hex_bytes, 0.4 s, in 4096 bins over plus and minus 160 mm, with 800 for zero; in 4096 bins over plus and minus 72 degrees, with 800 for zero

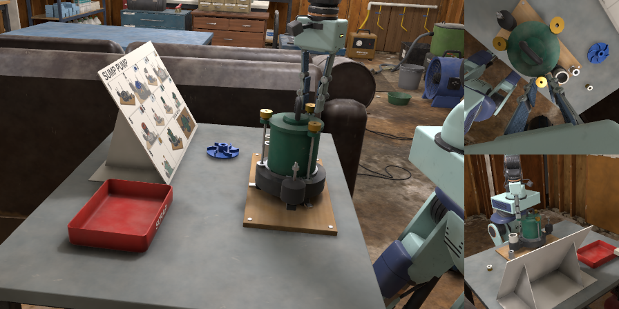R 196 281 961, 0 100 0, -81 0 59, 26. Base. Camera 481, 2 40 92, 100 -5 0

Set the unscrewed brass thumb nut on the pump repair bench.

8007FD7F97FF7FE27DE4F800800800
